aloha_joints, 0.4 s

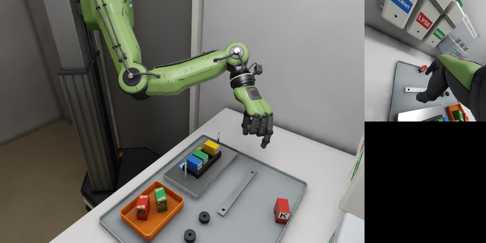R joints 17 45 92 -94 62, 487 -550 129, -3 -17 -98, 32 -94 15, 41, tips 15 9 124, 14 85 126, 6 44 74, -10 40 66. Torso joints 716. Camera 250 -1064 537, 6 83 -56, 100 -7 0
[0.303, 0.777, 1.598, -1.646, 1.076, 0.42, 0.015, 0.009, 0.124, 0.014, 0.085, 0.126, 0.006, 0.044, 0.074, -0.010, 0.040, 0.066, 0.716]

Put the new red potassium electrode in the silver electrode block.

[0.326, 0.855, 1.290, -1.310, 1.296, 0.44, 0.015, 0.008, 0.124, 0.014, 0.086, 0.125, 0.006, 0.044, 0.074, -0.010, 0.040, 0.066, 0.716]
